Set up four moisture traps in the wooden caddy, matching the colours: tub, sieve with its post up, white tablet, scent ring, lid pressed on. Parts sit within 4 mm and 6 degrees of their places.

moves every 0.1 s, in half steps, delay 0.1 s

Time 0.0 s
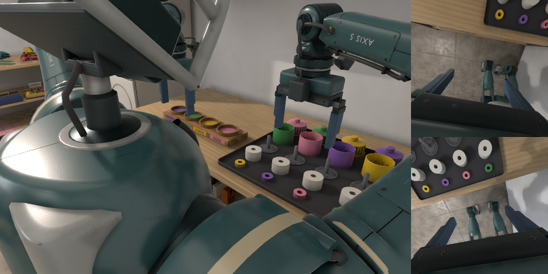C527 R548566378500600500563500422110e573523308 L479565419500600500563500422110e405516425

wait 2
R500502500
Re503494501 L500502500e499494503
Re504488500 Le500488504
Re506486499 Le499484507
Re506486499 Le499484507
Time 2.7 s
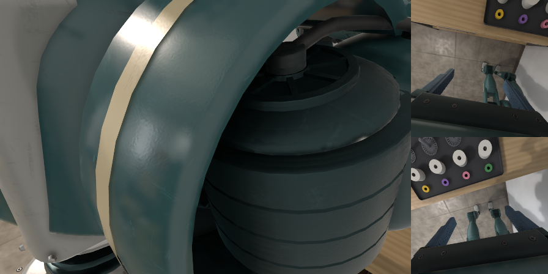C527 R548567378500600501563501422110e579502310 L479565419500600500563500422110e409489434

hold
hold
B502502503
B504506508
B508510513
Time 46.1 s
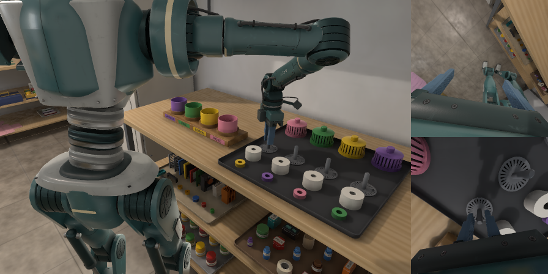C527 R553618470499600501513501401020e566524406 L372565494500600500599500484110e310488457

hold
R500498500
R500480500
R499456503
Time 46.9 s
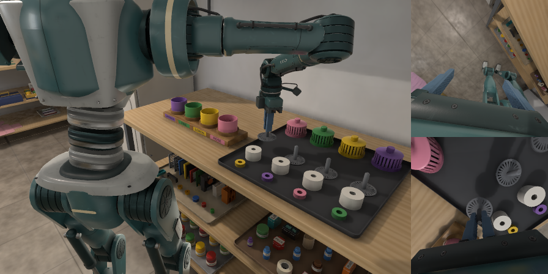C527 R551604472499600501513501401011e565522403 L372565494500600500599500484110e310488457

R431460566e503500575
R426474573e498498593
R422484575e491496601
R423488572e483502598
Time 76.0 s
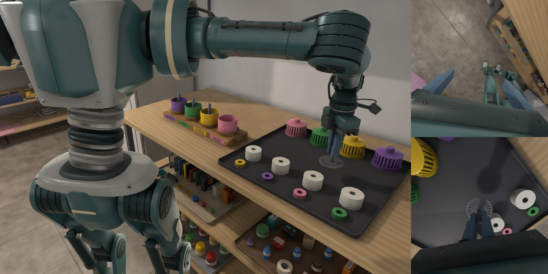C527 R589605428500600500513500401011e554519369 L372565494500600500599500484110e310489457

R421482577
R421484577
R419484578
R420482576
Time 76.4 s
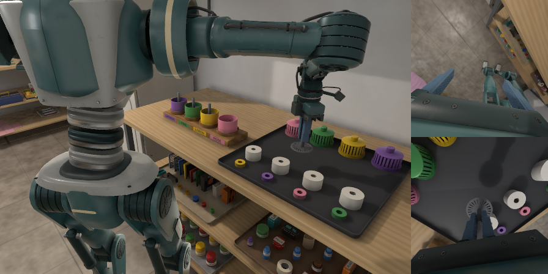C527 R571601445500600500513500401011e558519376 L372565494500600500599500484110e310489458

R418482576
R419482578
R421482577
R421482577
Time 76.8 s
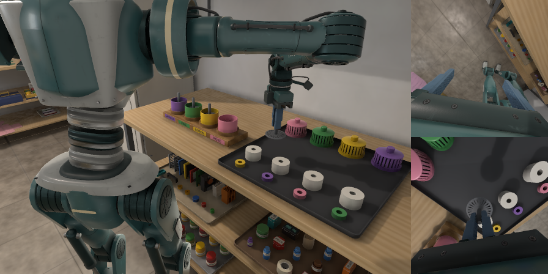C527 R553597461500600500513500401011e563520389 L372565494500600500599500484110e310489458

R419482578
R419482578
R421482577
R422484575e493500606
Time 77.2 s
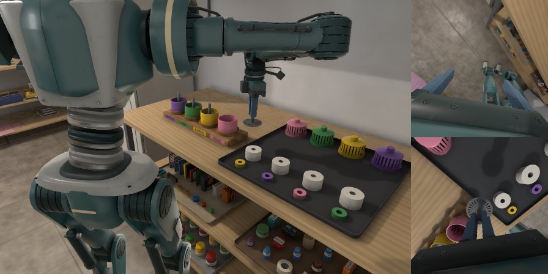C527 R536593477499600500513500401011e566522410 L372565494500600500599500484110e310489458

R425488571e485496603
R440496558502500499500
R456504539
R479504521
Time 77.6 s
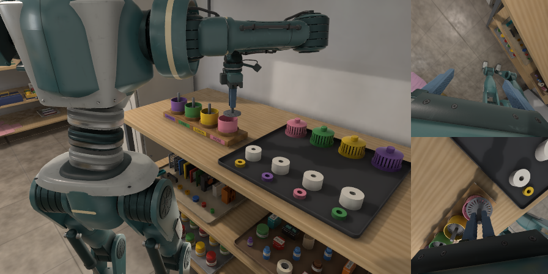C527 R520591492500600500513500401011e563522431 L372565494500600500599500484110e310489457

hold
hold
hold
hold
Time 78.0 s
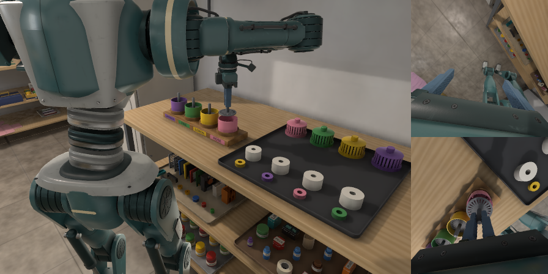C527 R517592494499600500513500401011e562522435 L372565494500600500599500484110e310489457

R502516499
R503530497
R503534497499500498500
R502534499
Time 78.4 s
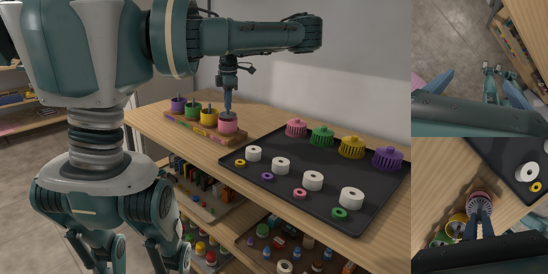C527 R518595494500600500513500401011e562523435 L372565494500600500599500484110e310489457

R500532500
R498530501
R500518500
R500506500
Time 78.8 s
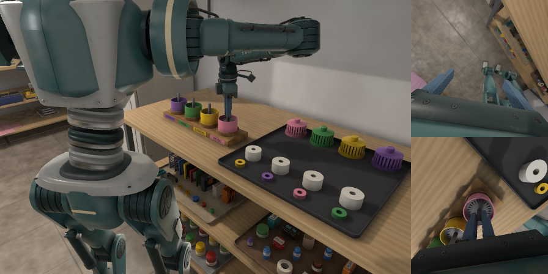C527 R518602494500600500513500401011e561526436 L372565494500600500599500484110e310489457

hold
hold
R500502500500500500510
R500502500500500500509
hold
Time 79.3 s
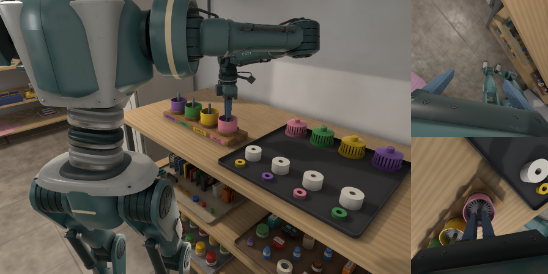C527 R518602494500600500513500401013e561526436 L372565494500600500599500484110e310489457

hold
R500488500500500500510
R500470500
R502450495
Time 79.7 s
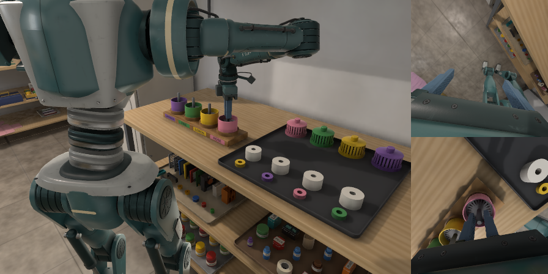C527 R518602494500600500513500401021e561526436 L372565494500600500599500484110e310489457

R509434485
R518450463
R529492438
R539528421498502501540
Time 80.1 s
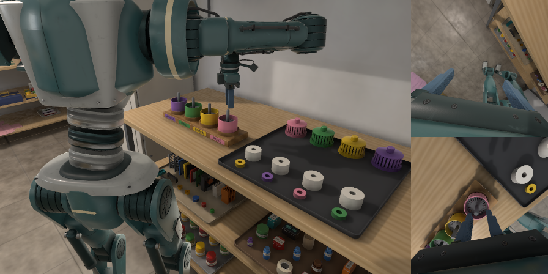C527 R520590490500600501513501401030e563522430 L372565494500600500599500484110e310489457

R540544418498502501540
R540548418499500498539
R539548421
R539548421
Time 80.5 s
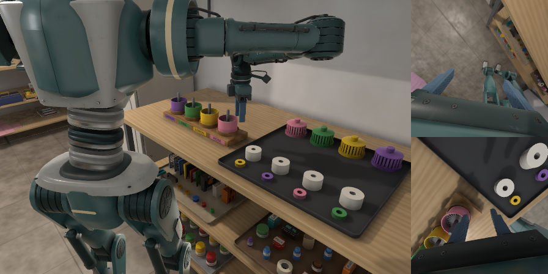C527 R528598474500600500512500401053e566523411 L372565494500600500599500484110e310489457

R536548424
R529544438
R520540458
R512528477
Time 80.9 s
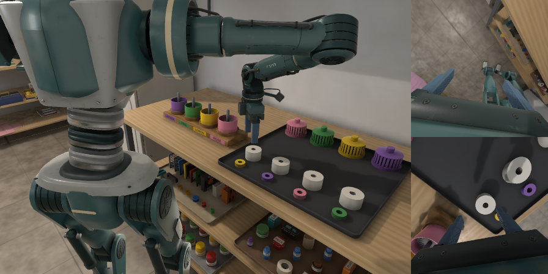C527 R536608458500600500512500401074e565521396 L372565494500600500599500484110e310489457

hold
R501502497
hold
hold
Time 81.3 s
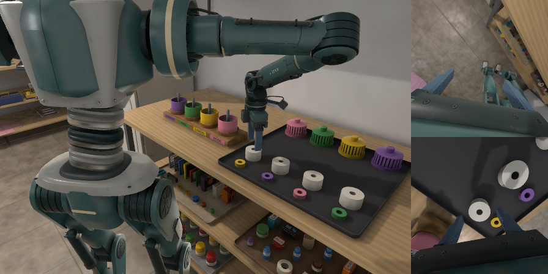C527 R537612455500600500512500401074e564521395 L372565494500600500599500484110e310489457

R500514500
R500530500501500502500
R500536500
R499532498501498502500
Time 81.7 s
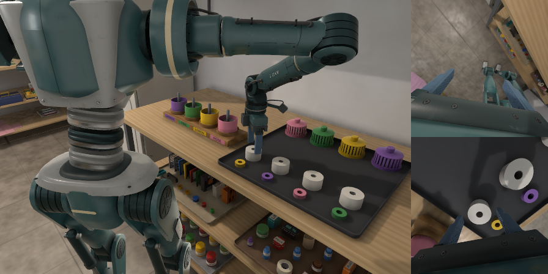C527 R537616455500600500512500401074e565521396 L372565494500600500599500484110e310489457

R500520500
hold
R500500500
R500500500500500500475
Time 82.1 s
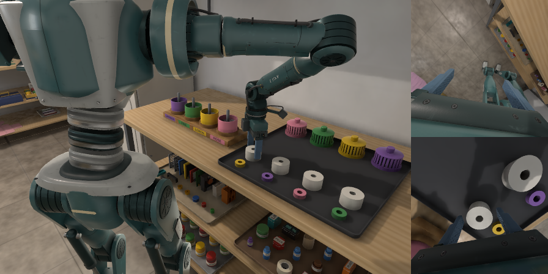C527 R537620455499600501513501401074e565522399 L372565494500600500599500484110e310489457

R500500500
hold
hold
hold
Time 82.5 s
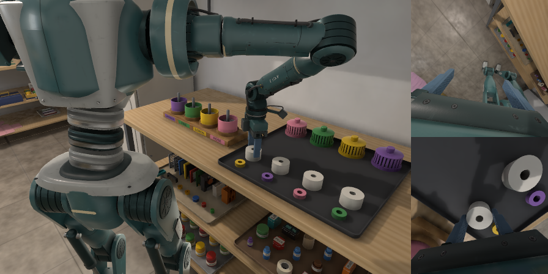C527 R537620455499600501513501401053e565522399 L372565494500600500599500484110e310489457

hold
R500496500500500500494
R498478501
R498452501
R498422501e493492455
R496400506e490494454
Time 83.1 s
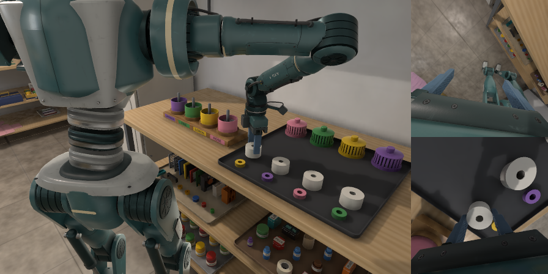C527 R537615455499600501513501401053e565521396 L372565494500600500599500484110e310489457

R483396521e496500482
R470408540e504502523
R454430564
R442454581
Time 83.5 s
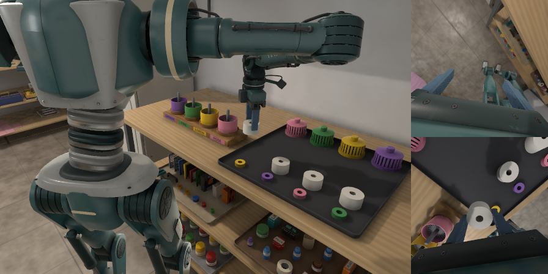C527 R534594459499600501513501401053e564521392 L372564494500600500599500484110e310489457

R437476590
R436488591e501500629
R433492594
R433494594
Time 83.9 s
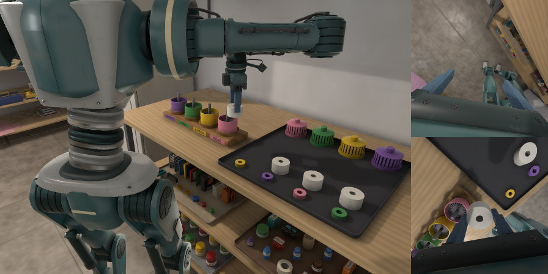C527 R521587477499600500513500401053e566522417 L372564494500600500599500484110e310489457

R433496590
R433494590
R434494591
R432494592e445498597
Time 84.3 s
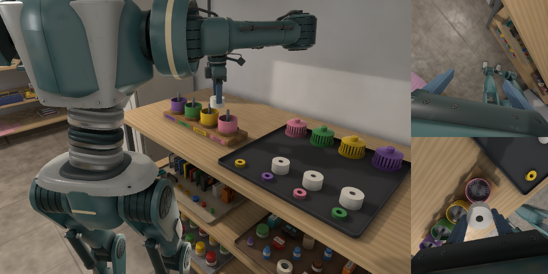C527 R506586497500600500513500401053e559522443 L372565494500600500599500484110e310489457

R434496591e438494592
R436494591
R434494591
R434494591503500501500
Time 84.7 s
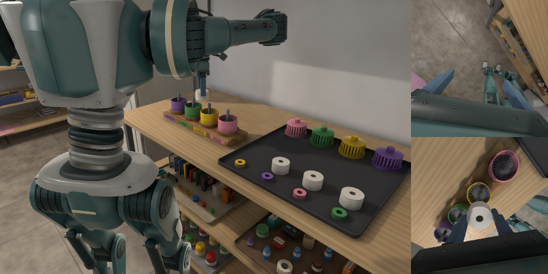C527 R491585516499600500513500401053e545522464 L372565494500600500599500484110e310489457

R437496590
R436494591
R435496589
R438500585
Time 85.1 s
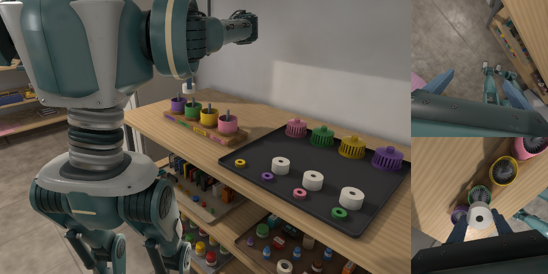C527 R477584536499600500513500401053e526522478 L372565494500600500599500484110e310489457

R452508570
R469512549
R486508526
hold
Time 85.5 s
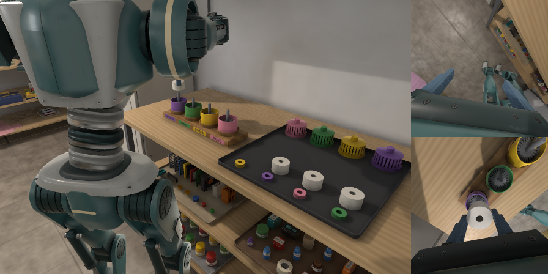C527 R466585550499600500513500401053e506524486 L372565494500600500599500484110e310489457

hold
hold
hold
R502514499
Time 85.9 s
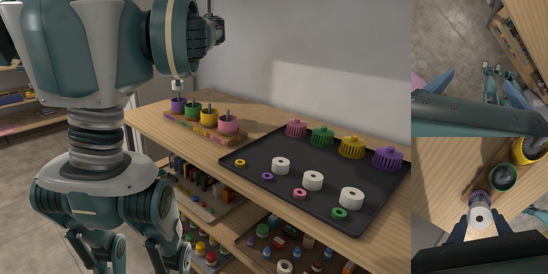C527 R465585552499600501513501401053e504524487 L372565494500600500599500484110e310489457

R503528497
R503534497
R502534499
R500532500
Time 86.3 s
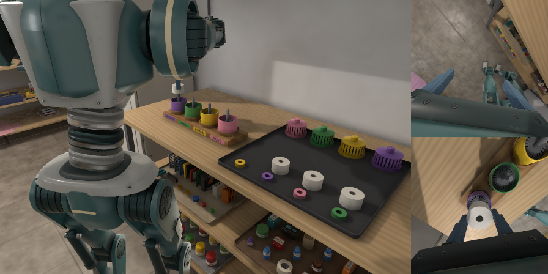C527 R466590551499600501513501401053e504527486 L372565494500600500599500484110e310489457

R500532500
R500532500
R500534500
R500534500
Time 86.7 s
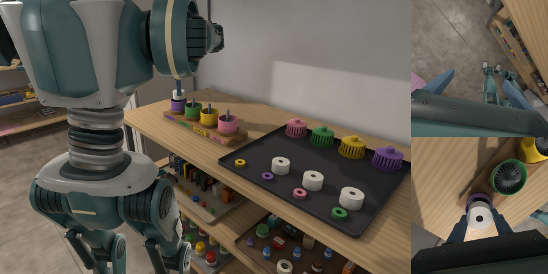C527 R466597551499600501513501401053e503531486 L372565494500600500599500484110e310489457

R500528500
R500518500
hold
hold
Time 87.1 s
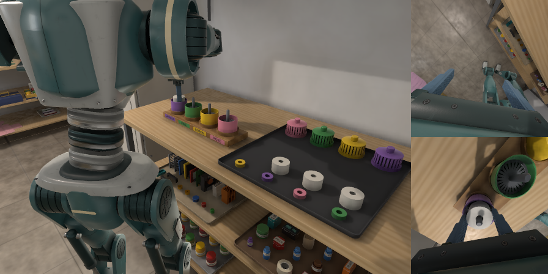C527 R466603551499600501513501401053e501534486 L372565494500600500599500484110e310489457

hold
R500500500
hold
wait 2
R500500500500500500510
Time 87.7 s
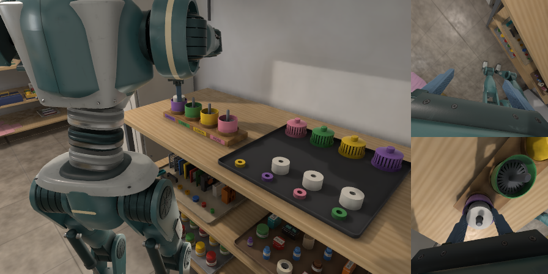C527 R466603551499600501513501401053e501534486 L372565494500600500599500484110e310489457

R500500500500500500509
hold
hold
R500492500500500500510
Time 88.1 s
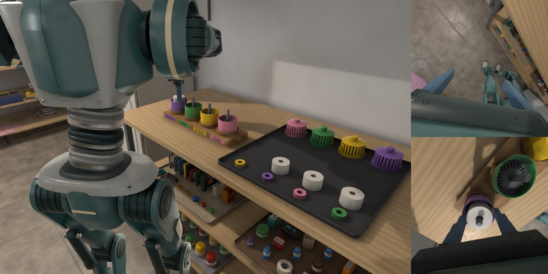C527 R466603551499600501513501401062e501534486 L372565494500600500599500484110e310489457

R500472500
R507452492
R523438472
R541438449
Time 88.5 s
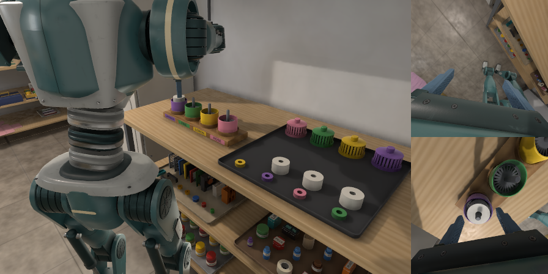C527 R467596550499600501513501401072e504531486 L372565494500600500599500484110e310489457

R556460429
R565482416
R567498410500500500500
R567506410
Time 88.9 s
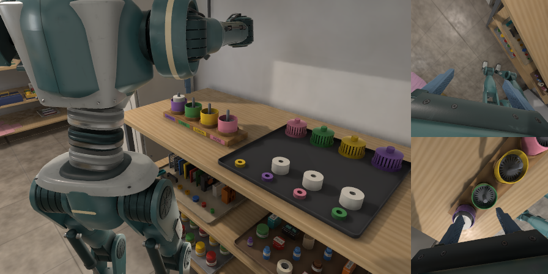C527 R479588534499600502513502401072e526525478 L372565494500600500599500484110e310489457

R569508410
R567510410
R567510410
R569510410
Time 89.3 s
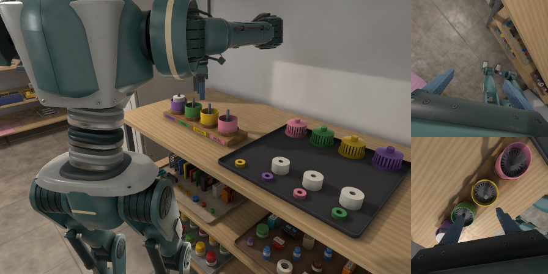C527 R493590515499600502513502401072e545524464 L372565494500600500599500484110e310489457

R569508410
R567508410
R567508410499500498500
R568508412
